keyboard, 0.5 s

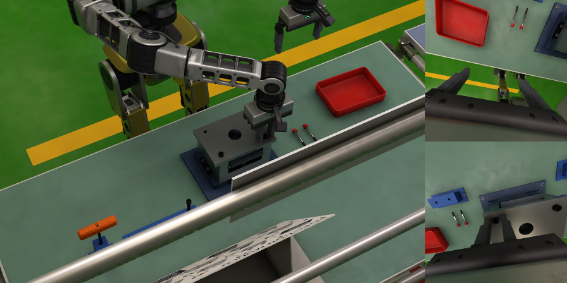R 156 1306 1013, 0 100 0, -88 0 -47, 22. L 250 1243 1282, 0 100 0, -88 0 -47, 110. Base. Camera 2374, 2 80 60, 100 -2 0

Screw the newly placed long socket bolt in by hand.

R> w1 q58
